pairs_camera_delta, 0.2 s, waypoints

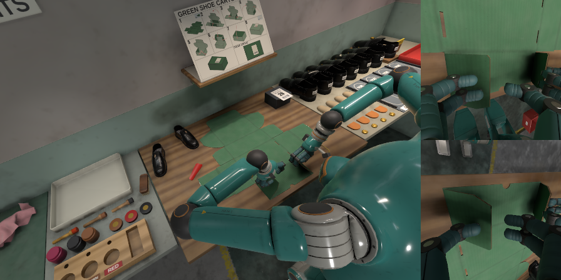R 386 104 917, -31 77 56, -82 9 -57, 33, tips 0 -23 129, 12 27 131, -12 27 131. L 270 158 883, 48 38 79, 73 -67 -12, 33, tips 0 28 130, 12 -27 131, -12 -18 129. Base. Camera 824, -14 -70 -70

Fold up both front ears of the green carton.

R: position x=+0 y=+18 z=+16 rotation rx=+1.1 ry=+1.3 rz=-0.8 grip=+5 thumb thumb_x=+0 thumb_y=-5 thumb_z=+2 middle middle_x=+0 middle_y=+0 middle_z=+0 | L: position x=+7 y=+15 z=+18 rotation rx=-0.8 ry=-1.3 rz=+1.5 grip=+3 thumb thumb_x=+0 thumb_y=+0 thumb_z=-1 index index_x=+0 index_y=+0 index_z=+0 middle middle_x=+0 middle_y=-7 middle_z=+2 | base forward=+0 left=+0 turn_left=+0.0
